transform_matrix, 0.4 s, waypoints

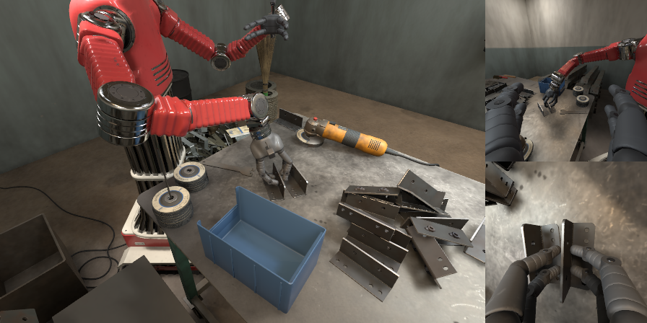R 522 -379 39, 34 -14 -93, -92 -24 -30, 13, tips 18 -15 146, 18 14 146, -18 14 146, -18 -16 147. L 500 50 365, -28 -96 -7, -96 28 -4, 126, tips 18 74 147, 18 -74 147, -18 -74 147, -18 74 147. Camera 443 -1013 575, -4 80 -60, 100 2 -3
right matrix: 0.177 -0.923 0.340 0.522 -0.961 -0.237 -0.143 -0.379 0.212 -0.302 -0.929 0.039; gripper: 0.013; thumb: 0.018 -0.015 0.146; index: 0.018 0.014 0.146; middle: -0.018 0.014 0.146; ring: -0.018 -0.016 0.147
left matrix: -0.060 -0.959 -0.278 0.500 -0.055 0.282 -0.958 0.050 0.997 -0.042 -0.070 0.365; gripper: 0.126; thumb: 0.018 0.074 0.147; index: 0.018 -0.074 0.147; middle: -0.018 -0.074 0.147; ring: -0.018 0.074 0.147

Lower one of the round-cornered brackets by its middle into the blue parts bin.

right matrix: 0.177 -0.924 0.340 0.522 -0.961 -0.237 -0.143 -0.379 0.213 -0.302 -0.929 0.039; gripper: 0.008; thumb: 0.018 -0.016 0.146; index: 0.018 0.007 0.146; middle: -0.018 0.007 0.146; ring: -0.018 -0.018 0.146
